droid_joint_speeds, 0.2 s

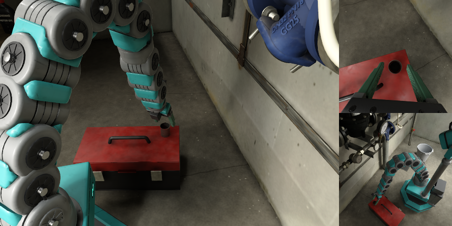R joints -49 13 3 31 165 3 5, 406 438 249, 21 38 -90, 83 -56 -4, 60. Torso joints 100. Camera 292 -358 926, 13 77 -62, 98 -20 -4

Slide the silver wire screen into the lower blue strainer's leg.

[-0.11, 0.01, -0.14, -0.07, -0.03, -0.18, 0.59, 0.25, 0.001]
